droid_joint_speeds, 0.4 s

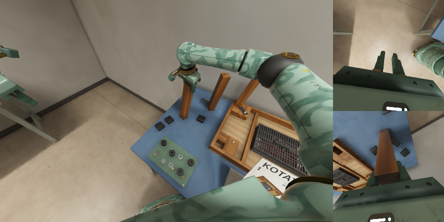R joints 96 35 -92 79 110 -114 -29, 592 -272 252, 10 -28 -95, 93 36 0, 44. L joints 102 59 -81 91 120 -113 24, 556 382 358, 21 5 -98, -67 -72 -18, 21. Torso joints 308. Base. Head -15 50. Camera 153 -20 639, 62 -17 -77, -26 -97 0

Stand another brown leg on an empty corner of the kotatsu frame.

[0.32, 0.04, -0.03, 0.08, 0.40, -0.32, 0.20, 0.69, 0.00, 0.00, 0.00, 0.00, 0.00, 0.00, 0.00, 0.81, 0.000, 0.000, 0.000, 0.000, 0.00, 0.00]
